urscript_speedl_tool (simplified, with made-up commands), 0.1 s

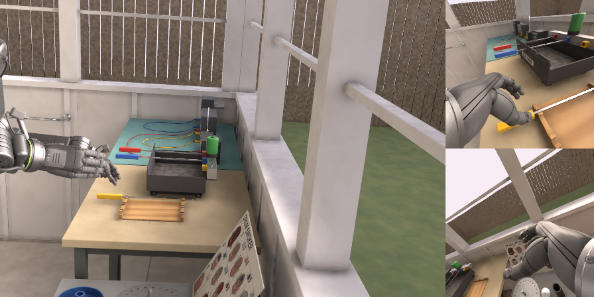R -273 357 1057, 21 34 92, 98 0 -22, 64, tips 13 1 105, 18 78 106, 3 78 105, -10 78 102, -23 79 90. L -340 668 1738, 55 84 2, 5 -1 -100, 35, tips 12 -15 104, 20 -63 105, 5 -63 105, -8 -34 56, -18 -33 50. Base. Camera 753, 2 29 96, 100 -7 0

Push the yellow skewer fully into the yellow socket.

right: speedl(in_tool([0.000, 0.000, 0.000, 0.00, 0.00, 0.00]), a=5)
right: rq_move(50)
right: set_thumb([0.000, 0.000, 0.000])
right: set_index([0.000, 0.000, 0.000])
right: set_middle([0.000, 0.000, 0.000])
right: set_ring([0.000, 0.000, 0.000])
right: set_little([0.000, 0.000, 0.000])
left: speedl(in_tool([-0.033, -0.004, 0.066, 0.00, 0.00, 0.00]), a=5)
left: rq_move(144)
left: set_thumb([0.000, 0.000, 0.000])
left: set_index([0.000, 0.000, 0.000])
left: set_middle([0.000, 0.000, 0.000])
left: set_ring([0.000, 0.000, 0.000])
left: set_little([0.000, 0.000, 0.000])
set_base([0.000, 0.000, 0.00])
